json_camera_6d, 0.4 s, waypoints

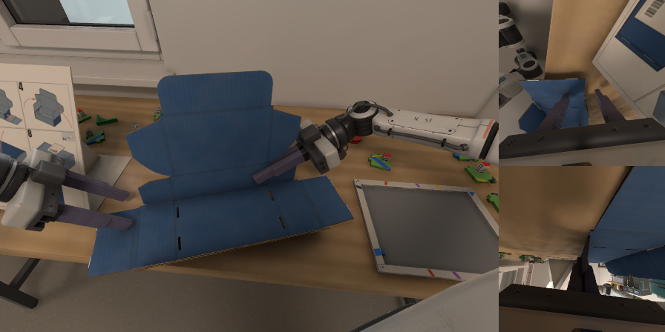R 22 22 543, -87 49 11, 26 62 -74, 3. L -259 87 484, 56 37 74, -41 -65 64, 64. Base. Camera 444, 0 -70 -71
{"right": {"position": [0.022, 0.022, 0.543], "rotation": [0.426, 0.611, 0.667, 0.258, 0.625, -0.737], "gripper": 0.003}, "left": {"position": [-0.259, 0.087, 0.484], "rotation": [-0.720, 0.660, 0.215, -0.406, -0.652, 0.640], "gripper": 0.064}, "base": [0.000, 0.000, 0.000]}

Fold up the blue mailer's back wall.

{"right": {"position": [0.022, 0.025, 0.546], "rotation": [0.426, 0.608, 0.670, 0.258, 0.628, -0.734], "gripper": 0.000}, "left": {"position": [-0.246, 0.085, 0.487], "rotation": [-0.686, 0.680, 0.259, -0.406, -0.654, 0.638], "gripper": 0.064}, "base": [0.000, 0.000, 0.000]}
